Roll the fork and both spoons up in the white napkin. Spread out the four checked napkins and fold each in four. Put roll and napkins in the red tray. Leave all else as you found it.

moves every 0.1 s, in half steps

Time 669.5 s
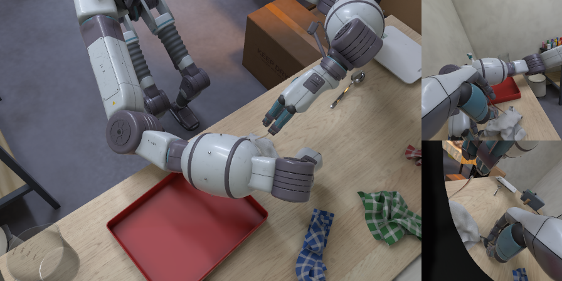C561 R555733350500600499567501574010t520542653i530576654m506570651e447712373 L537694374464593496558525577022t521463653i529421655m506421654e600700492

hold
hold
hold
hold
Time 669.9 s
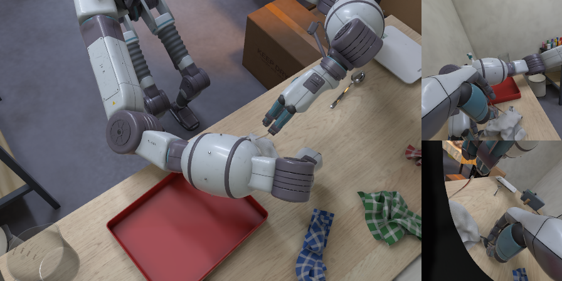C561 R555733350500600499567501574010t520542653i530576654m506570651e447712373 L537694374464593496558525577022t521463653i529421655m506421654e600700492

hold
hold
hold
hold
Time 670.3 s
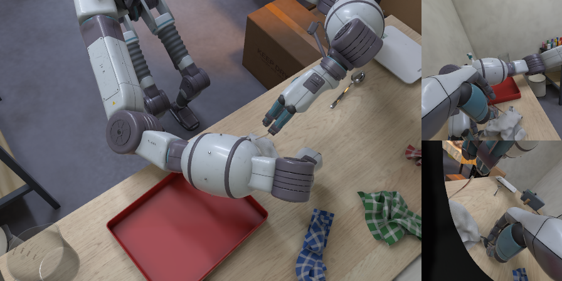C561 R555733350500600499567501574010t520542653i530576654m506570651e447712373 L537694374464593496558525577022t521463653i529421655m506421654e600700492

hold
hold
hold
hold
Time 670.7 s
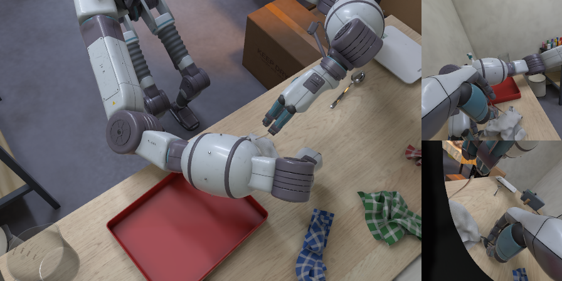C561 R555733350500600499567501574010t520542653i530576654m506570651e447712373 L537694374464593496558525577022t521463653i529421655m506421654e600700492

hold
hold
hold
hold
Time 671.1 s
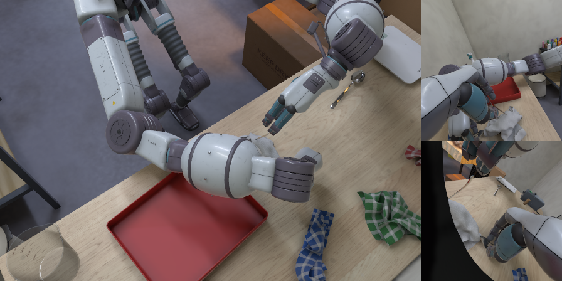C561 R555733350500600499567501574010t520542653i530576654m506570651e447712373 L537694374464593496558525577022t521463653i529421655m506421654e600700492

hold
hold
hold
hold
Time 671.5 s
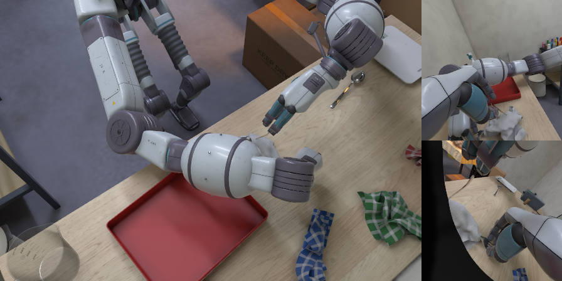C561 R555733350500600499567501574010t520542653i530576654m506570651e447712373 L537694374464593496558525577022t521463653i529421655m506421654e600700492

hold
hold
hold
hold
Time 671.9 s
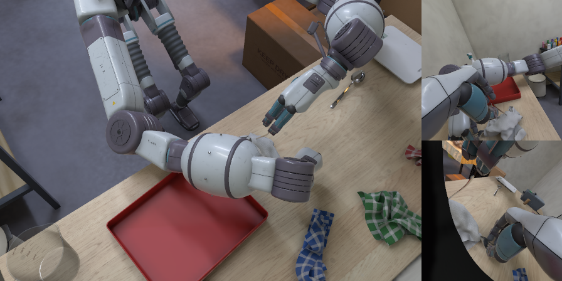C561 R555733350500600499567501574010t520542653i530576654m506570651e447712373 L537694374464593496558525577022t521463653i529421655m506421654e600700492

hold
hold
hold
hold
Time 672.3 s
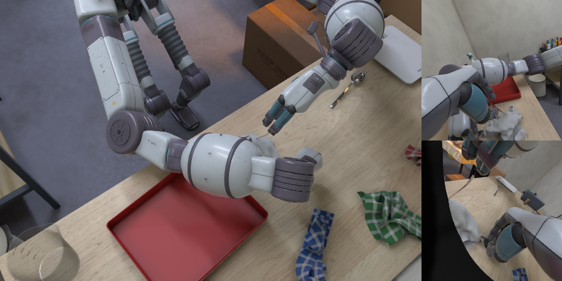C561 R555733350500600499567501574010t520542653i530576654m506570651e447712373 L537694374464593496558525577022t521463653i529421655m506421654e600700492

hold
hold
hold
hold
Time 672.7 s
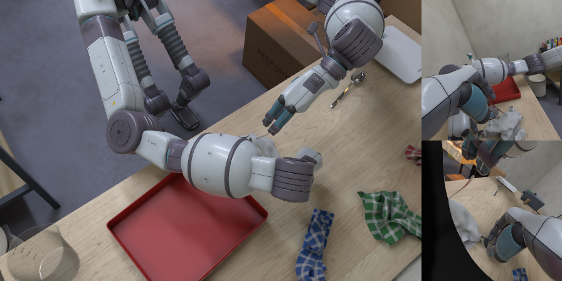C561 R555733350500600499567501574010t520542653i530576654m506570651e447712373 L537694374464593496558525577022t521463653i529421655m506421654e600700492

hold
hold
hold
hold
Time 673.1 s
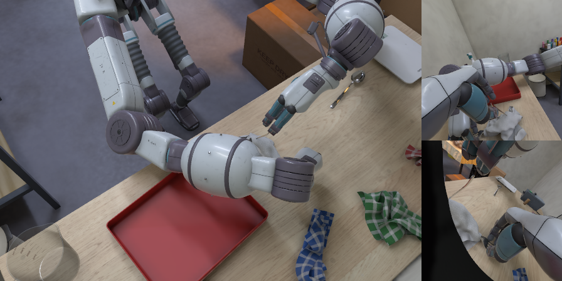C561 R555733350500600499567501574010t520542653i530576654m506570651e447712373 L537694374464593496558525577022t521463653i529421655m506421654e600700492

hold
hold
hold
hold
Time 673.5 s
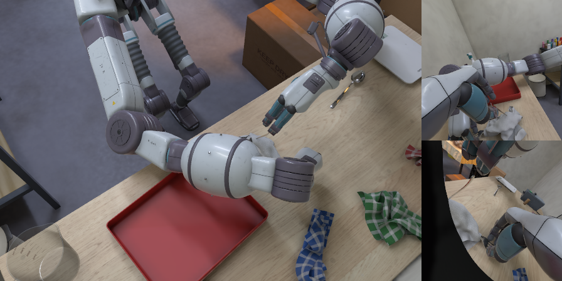C561 R555733350500600499567501574010t520542653i530576654m506570651e447712373 L537694374464593496558525577022t521463653i529421655m506421654e600700492

hold
hold
hold
hold
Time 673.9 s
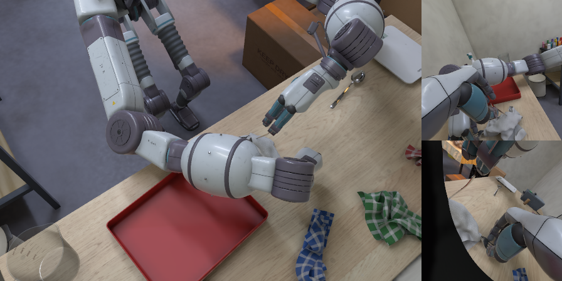C561 R555733350500600499567501574010t520542653i530576654m506570651e447712373 L537694374464593496558525577022t521463653i529421655m506421654e600700492

hold
hold
hold
hold
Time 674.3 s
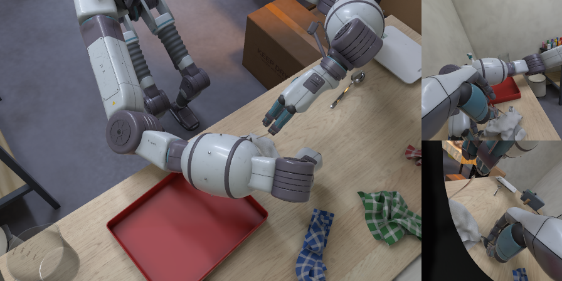C561 R555733350500600499567501574010t520542653i530576654m506570651e447712373 L537694374464593496558525577022t521463653i529421655m506421654e600700492

hold
hold
hold
hold
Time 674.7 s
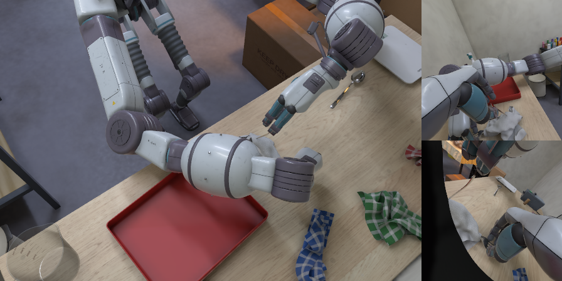C561 R555733350500600499567501574010t520542653i530576654m506570651e447712373 L537694374464593496558525577022t521463653i529421655m506421654e600700492

hold
hold
hold
hold
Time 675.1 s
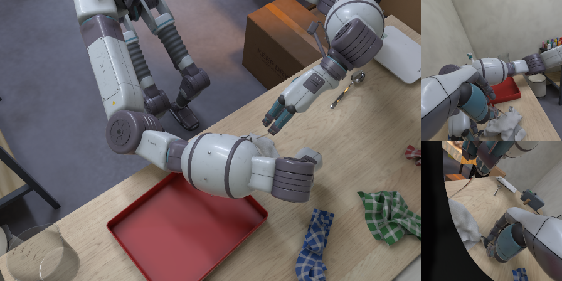C561 R555733350500600499567501574010t520542653i530576654m506570651e447712373 L537694374464593496558525577022t521463653i529421655m506421654e600700492

hold
hold
hold
hold
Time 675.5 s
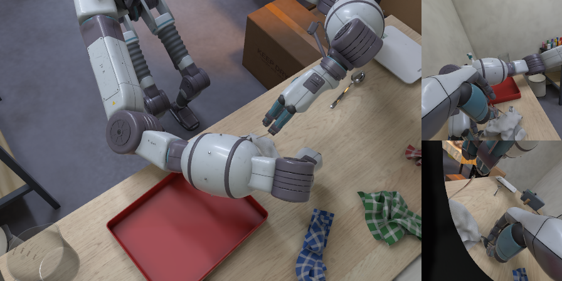C561 R555733350500600499567501574010t520542653i530576654m506570651e447712373 L537694374464593496558525577022t521463653i529421655m506421654e600700492

hold
hold
hold
hold
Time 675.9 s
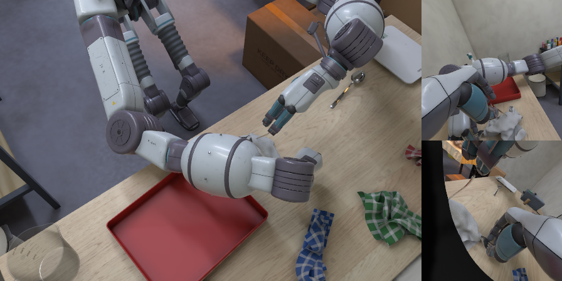C561 R555733350500600499567501574010t520542653i530576654m506569651e447712373 L537694374464593496558525577022t521463653i529421655m506421654e600700492

hold
hold
hold
L503508488504504504500
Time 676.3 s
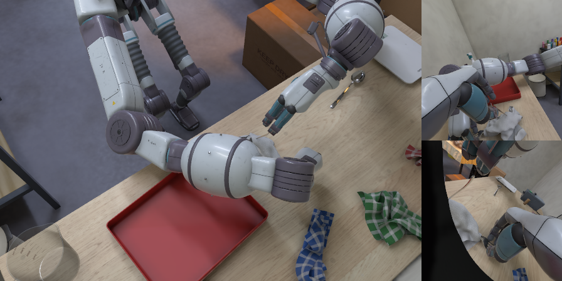C561 R555733350500600499567501574010t520542653i530576654m506569651e447712373 L537694374464593496558525577022t521463653i529421655m506421654e600700492

L503512484509506507500
L504518480511508509500
L502518480511508511500e488502477
L502520484509506509500
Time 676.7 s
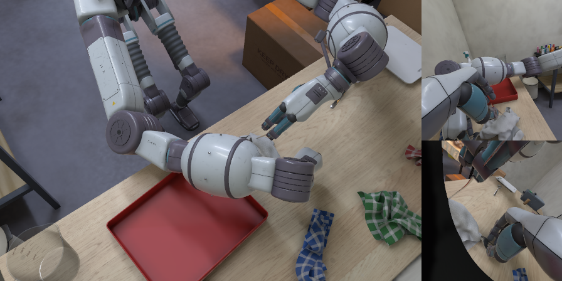C561 R555733350500600499567501574010t520542653i530576654m506569651e447712373 L536696372458591505561524576022t521463653i529421655m506421654e598701488

L501520488
L501524492
L500524496
L498526498
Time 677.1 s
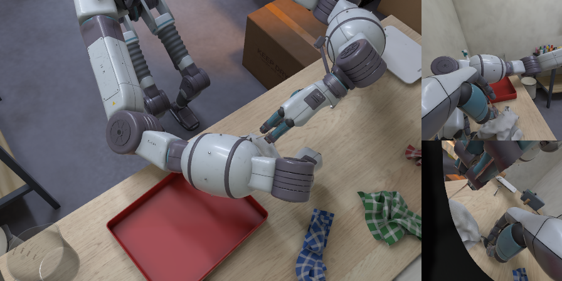C561 R555733350500600499567501574010t520542653i530576654m506569651e447712373 L535699372457590506561524576022t521463653i529421655m506421654e597703487

L498528498
L498532498
L496532500
L496532502
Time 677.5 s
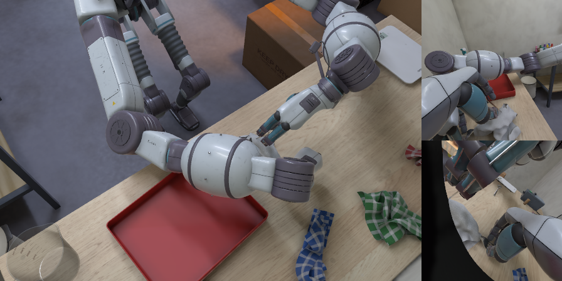C561 R555733350500600499567501574010t520542653i530576654m506569651e447712373 L534705373457590506561524576022t521463653i529421655m506421654e597706489

L496532502
L496532502
L496532502
L498530502e503508510
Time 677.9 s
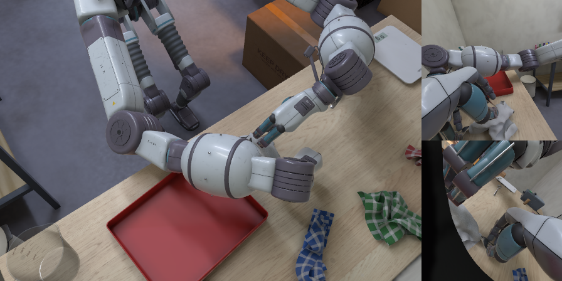C561 R555733350500600499567501574010t520542653i530576654m506569651e447712373 L532710375457590506561524576022t521463653i529421655m506421654e597710491

L498530502
L498526502
L498524500
L498520500
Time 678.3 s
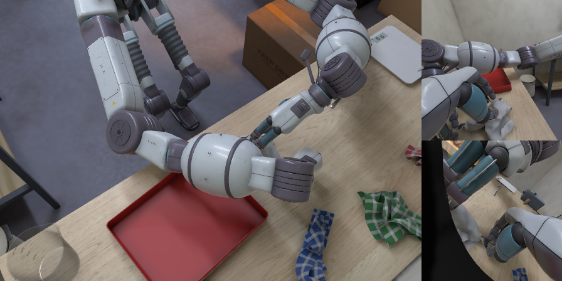C561 R555733350500600499567501574010t520542653i530576654m506569651e447712373 L531714376457590506561524576022t521463653i529421655m506421654e598712493

L500518500
hold
L503508494
hold
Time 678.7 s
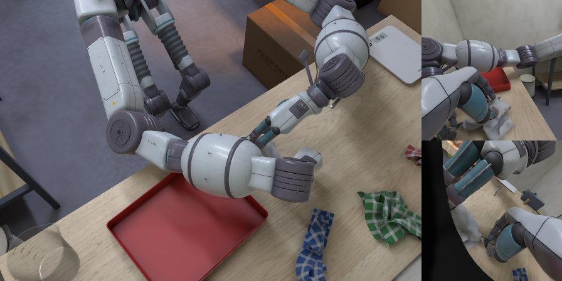C561 R555733350500600499567501574010t520542653i530576654m506569651e447712373 L530716377457590506561524576022t521463653i529421655m506421654e598713494

hold
hold
hold
L504508496
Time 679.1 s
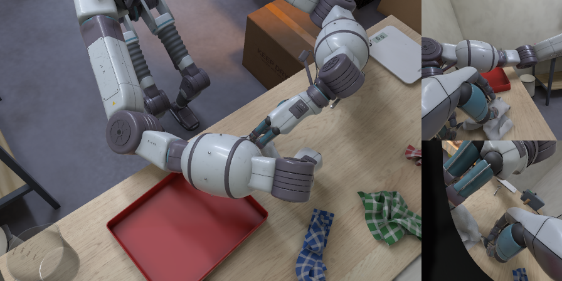C561 R555733350500600499567501574010t520542653i530576654m506569651e447712373 L530716377457590506561524576022t521463653i529421655m506421654e598713494

hold
L506508497
L506508499
L506510499
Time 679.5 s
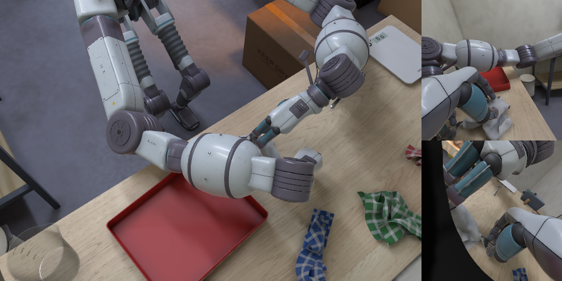C561 R555733350500600499567501574010t520542653i530576654m506569651e447712373 L531716378457590506561524576022t521463653i529421655m506421654e598713494

L506510499
L506510499
L506510501
L506510501
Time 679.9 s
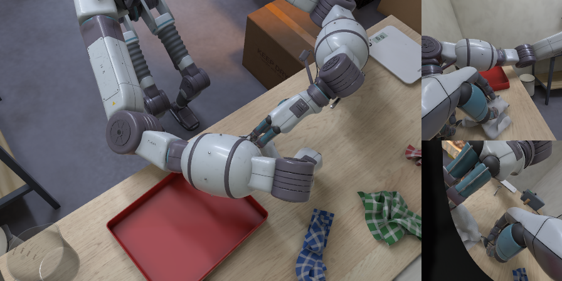C561 R555733350500600499567501574010t520542653i530576654m506569651e447712373 L531717379457590506561524576022t521463653i529421655m506421654e598714495

L506510499
L506510497
hold
hold
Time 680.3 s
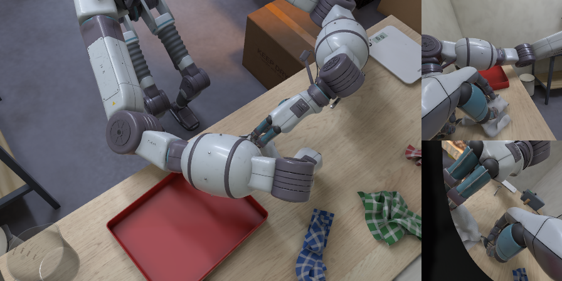C561 R555733350500600499567501574009t520542653i530576654m506569651e447712373 L532718379457590506561524576022t521463653i529421655m506421654e599714496

hold
hold
hold
hold
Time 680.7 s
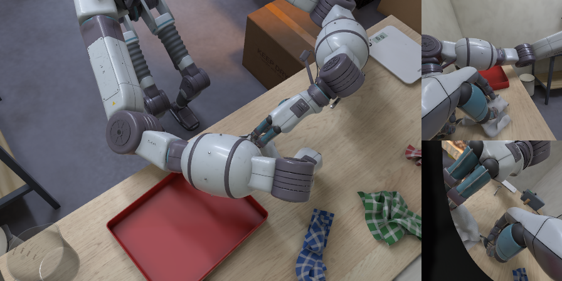C561 R555733350500600499567501574009t520543653i530576654m506569651e447712373 L532718379457590506561524576022t521463653i529421655m506421654e599714496

hold
Lm499500501
hold
hold
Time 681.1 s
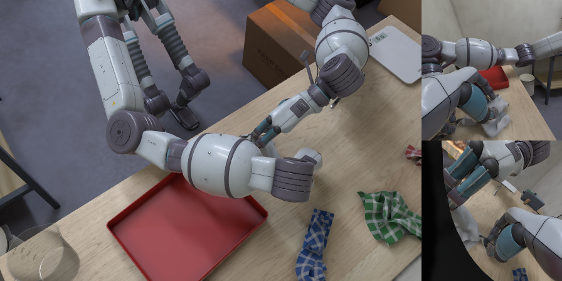C561 R555733350500600499567501574009t520543653i530576654m506569651e447712373 L532718379457590506561524576022t521463653i529421655m505421655e599714496

hold
hold
Lm501500499
hold
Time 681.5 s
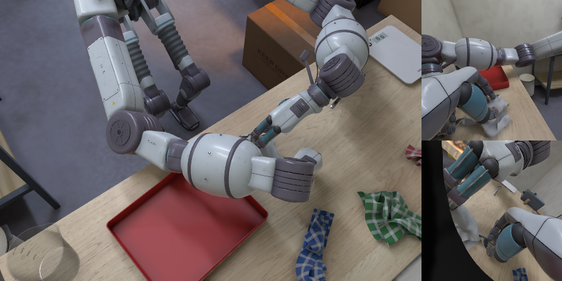C561 R555733350500600499567501574009t520543653i530576654m506569651e447712373 L532718379457590506561524576022t521463653i529421655m506421655e599714496

R499546494t502504499 L502508496
L502508496500500498500
R499542494 L502510496498500498500
R499538492 L502510496496500496500
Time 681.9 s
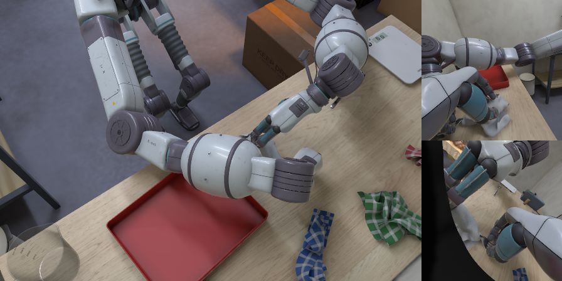C561 R555733350500600500567500574009t520543653i530576654m506569650e447712373 L532719379458591505561524576022t521463653i529421655m506421654e599714497

R497534492502502502500 L500512498496500496500
R497530492 L500512498494500495500
R497526492 L498514498495500493500
R497522490 L498512498495500493500
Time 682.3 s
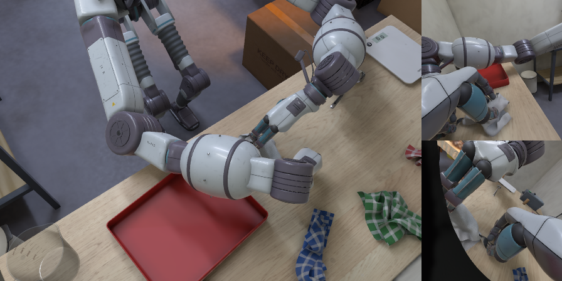C561 R555733349500600500568500574007t520545652i530576655m506569650e446713373 L531720379462593502562524575022t521463653i529421655m506421654e599715498

R497518490502502502500 L498512500495500493500
R497514490502504502500 L498512500495500493500
R497512492 L500512500494500495500
R497510492 L500510500494500495500e505496509
